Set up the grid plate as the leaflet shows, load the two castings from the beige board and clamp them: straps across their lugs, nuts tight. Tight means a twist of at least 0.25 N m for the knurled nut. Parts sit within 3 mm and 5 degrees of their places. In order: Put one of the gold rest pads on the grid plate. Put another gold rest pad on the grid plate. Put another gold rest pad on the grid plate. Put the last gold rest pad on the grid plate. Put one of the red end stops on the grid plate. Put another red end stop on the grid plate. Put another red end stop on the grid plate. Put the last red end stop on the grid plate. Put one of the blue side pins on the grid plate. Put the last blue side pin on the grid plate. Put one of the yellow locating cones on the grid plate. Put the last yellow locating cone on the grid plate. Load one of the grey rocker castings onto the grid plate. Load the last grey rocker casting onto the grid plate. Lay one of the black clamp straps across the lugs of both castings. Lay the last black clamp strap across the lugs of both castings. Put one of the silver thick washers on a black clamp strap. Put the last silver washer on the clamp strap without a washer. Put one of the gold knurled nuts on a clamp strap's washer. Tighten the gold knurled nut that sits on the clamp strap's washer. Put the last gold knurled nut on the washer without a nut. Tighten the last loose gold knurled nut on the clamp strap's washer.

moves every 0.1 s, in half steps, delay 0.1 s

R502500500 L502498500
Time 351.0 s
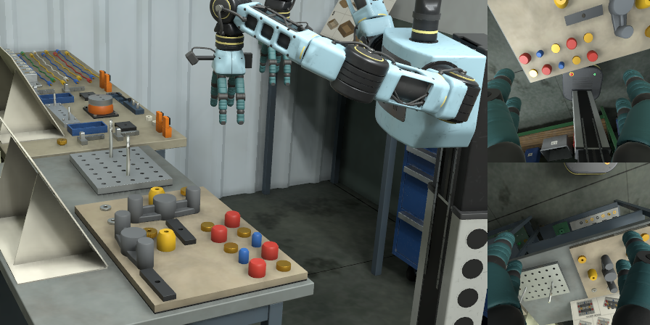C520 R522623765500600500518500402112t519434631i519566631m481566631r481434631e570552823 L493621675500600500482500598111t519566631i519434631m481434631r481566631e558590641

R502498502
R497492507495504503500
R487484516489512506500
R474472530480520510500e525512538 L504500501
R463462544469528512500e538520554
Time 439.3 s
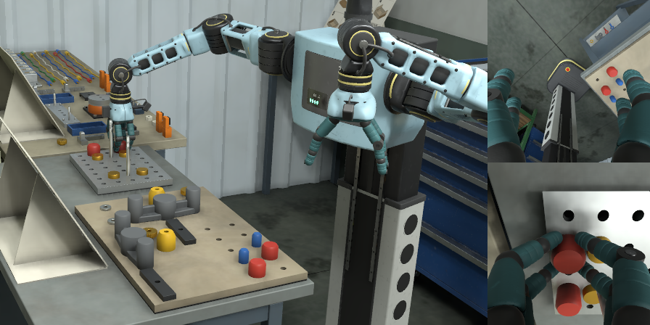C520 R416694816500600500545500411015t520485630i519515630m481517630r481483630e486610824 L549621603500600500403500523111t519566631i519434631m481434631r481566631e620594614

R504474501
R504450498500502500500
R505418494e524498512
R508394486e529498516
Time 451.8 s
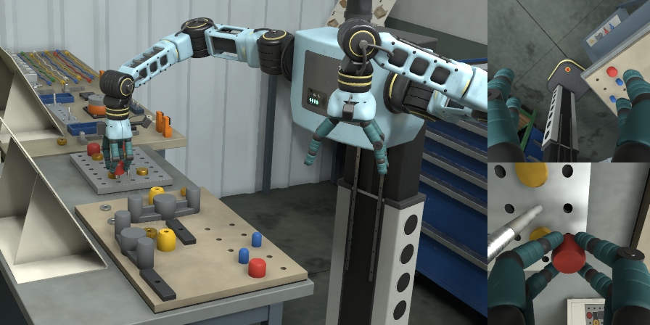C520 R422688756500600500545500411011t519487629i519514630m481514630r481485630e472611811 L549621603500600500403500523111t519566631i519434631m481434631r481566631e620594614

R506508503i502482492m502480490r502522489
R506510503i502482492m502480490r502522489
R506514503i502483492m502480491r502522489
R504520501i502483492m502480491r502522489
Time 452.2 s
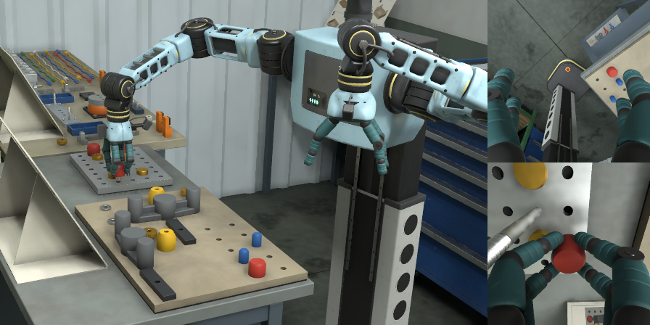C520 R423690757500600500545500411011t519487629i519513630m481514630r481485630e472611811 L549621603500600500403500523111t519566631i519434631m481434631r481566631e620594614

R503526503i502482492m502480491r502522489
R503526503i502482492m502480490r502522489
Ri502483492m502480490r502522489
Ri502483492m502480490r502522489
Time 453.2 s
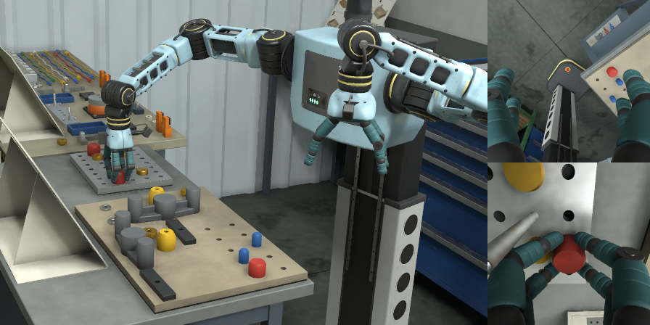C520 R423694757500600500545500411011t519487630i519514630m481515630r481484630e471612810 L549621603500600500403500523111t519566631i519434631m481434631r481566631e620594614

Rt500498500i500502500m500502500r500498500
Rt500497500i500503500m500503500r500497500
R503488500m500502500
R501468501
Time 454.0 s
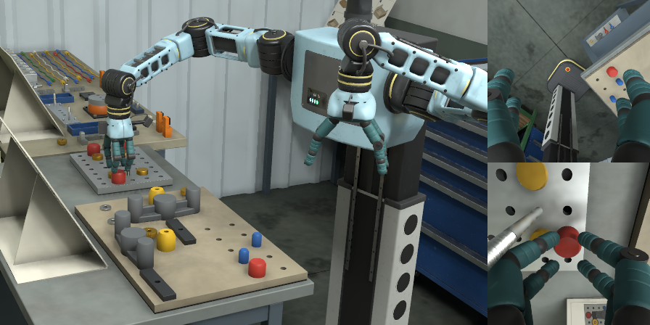C520 R424683756500600500545500411018t519483630i519517630m481518630r481481630e473610813 L549621603500600500403500523111t519566631i519434631m481434631r481566631e620594614

R545380443500494500500t499497501m500502501r500499500
R564400420500486500500i500503501
R579430401501480499500
R588460388501474499500m500501500
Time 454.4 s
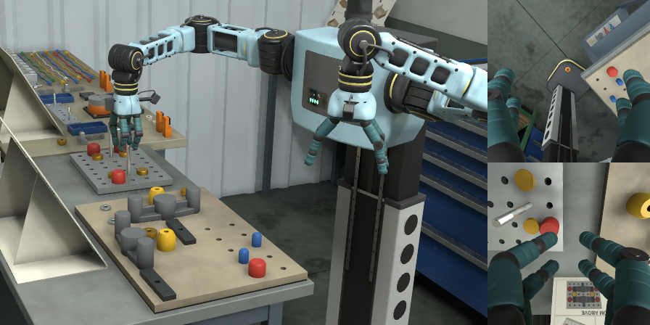C520 R432666745499600500550500413023t519480631i519520631m481519631r481480631e472609811 L549621603500600500403500523111t519566631i519434631m481434631r481566631e620594614

R594486380501470499500m500501500
R597504377500468500500e448510427
R598514378499468499500
R598518378499468499500
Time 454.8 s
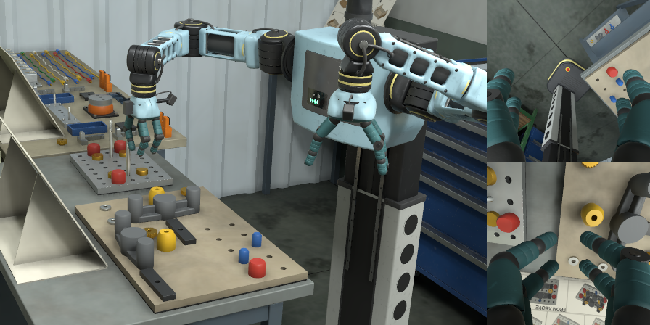C520 R445665726499600501563501422024t519480631i519520631m481520631r481480631e464611801 L549621603500600500403500523111t519566631i519434631m481434631r481566631e620594614

R598518378499468499500
R598518378499468499500
R598520378499468499500
R598520378499468499500e475516366
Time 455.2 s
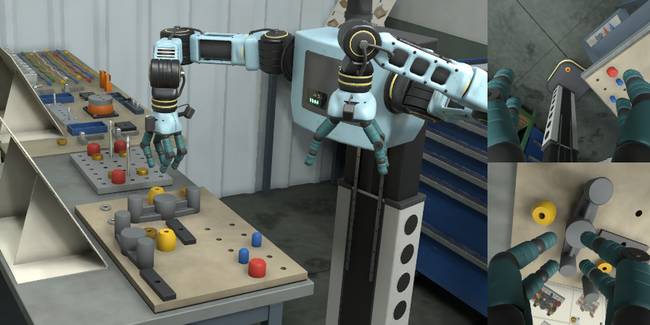C520 R460668707500600501575501434024t519480631i519520631m481520631r481480631e457614783 L549621603500600500403500523111t519566631i519434631m481434631r481566631e620594614

R598520378499468499500e484514362
R598520378497468500500e496514359
R598520378497468500500e508516354
R598520378497468500500e520518356
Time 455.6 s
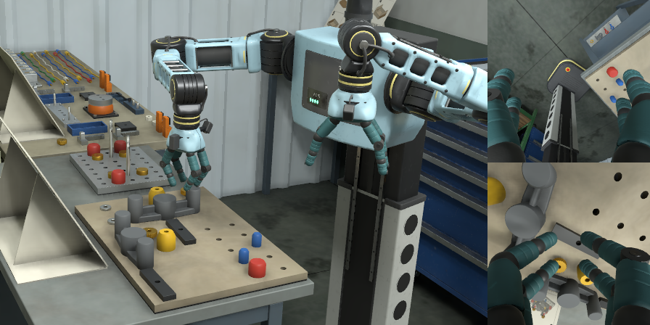C520 R474672688500600501585501448024t519480631i519520631m481520631r481480631e455616762 L550621602500600500403500523111t519566631i519434631m481434631r481566631e620594614

R595520378497468500500e532514355
R595520378497468500500
R597520380497468500500
R598520378497468500500
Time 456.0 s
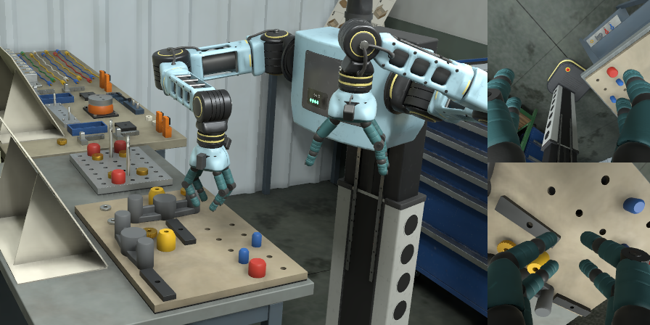C520 R489675669500600501593501463024t519480631i519520631m481520631r481480631e461618739 L550621602500600500403500523111t519566631i519434631m481434631r481566631e620594614

R597520380497468500500
R595522378497468500500
R591526385497472500500
R584528393497478500500
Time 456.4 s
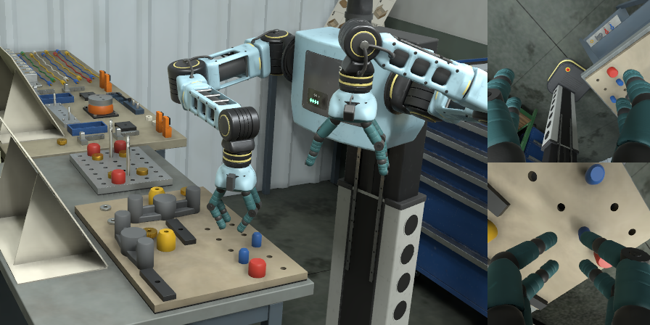C520 R503678649500600502598500479024t519480631i519520631m481520631r481480631e474620719 L550621602500600500403500523111t519566631i519434631m481434631r481566631e620594614

R569532414
R549536439
R527532465
R512522484
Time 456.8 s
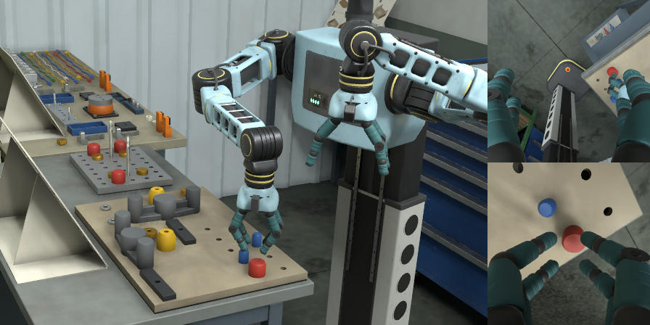C520 R513684638500600501599500485024t519480631i519520631m481520631r481480631e487621709 L550621602500600500403500523111t519566631i519434631m481434631r481566631e620594614

R504510496497498500500
hold
R500500503
hold
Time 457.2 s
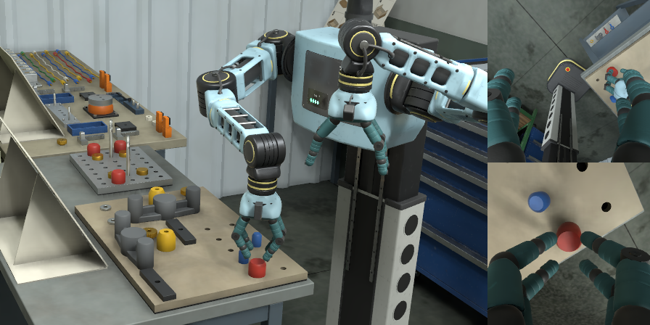C520 R513685637500600500599500486024t519480631i519520631m481520631r481480631e488622709 L550621602500600500403500523111t519566631i519434631m481434631r481566631e620594614

hold
hold
hold
R497500506
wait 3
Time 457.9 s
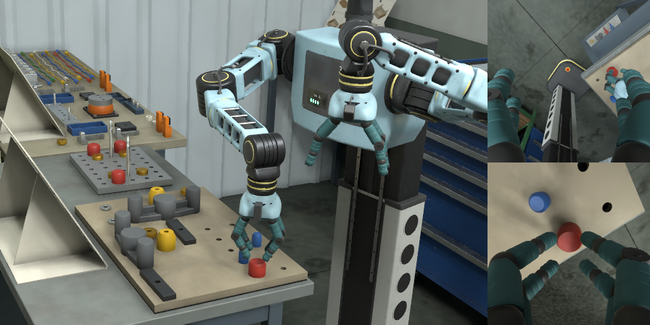C520 R513685637500600500599500486024t519480631i519520631m481520631r481480631e487622709 L550621602500600500403500523111t519566631i519434631m481434631r481566631e620594614

hold
R500510506t500497500i500503500m500503500r500497500
R502522507
R502536507500502500500
R502542507
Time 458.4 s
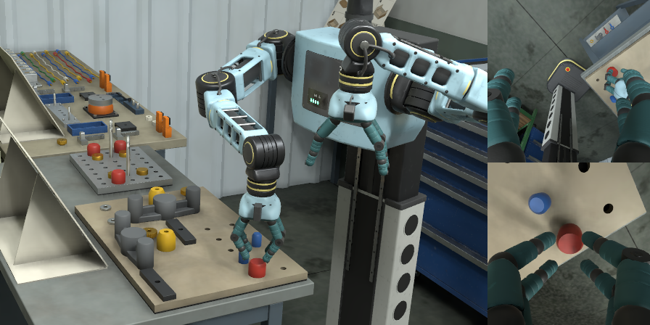C520 R513687637500600500599500486029t519478631i519522631m481523631r481478631e487623709 L550621602500600500403500523111t519566631i519434631m481434631r481566631e620594614

R503542506
R502534504
R500522503
hold
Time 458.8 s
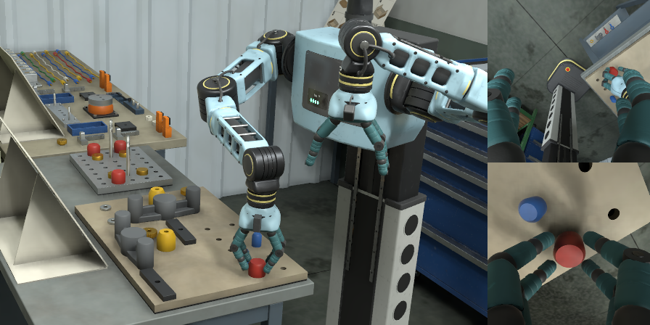C520 R513694638500600501599500485030t519477631i519523631m481523631r481477631e488626709 L550621602500600500403500523111t519566631i519434631m481434631r481566631e620594614

hold
hold
hold
Rt500505500i500494500m500494500r500505500
R502498504499502499500t500511500i500488500m500488500r500511500
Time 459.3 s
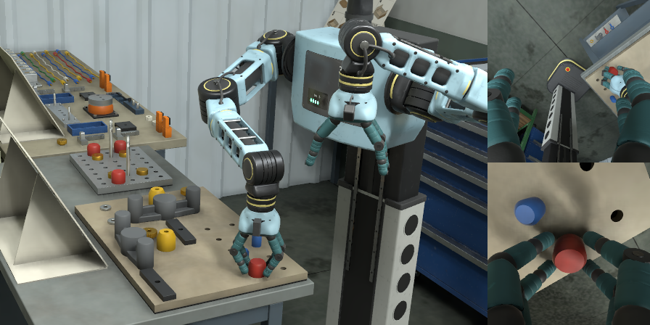C520 R513695638500600500599500485029t519478631i519523631m481523631r481477631e489626709 L550621602500600500403500523111t519566631i519434631m481434631r481566631e620594614

hold
Rt500501499i500496498m500495498r500503499
Rt500504497i500489495m500487494r500511495
Rt500510494i500481490m500479489r500520490
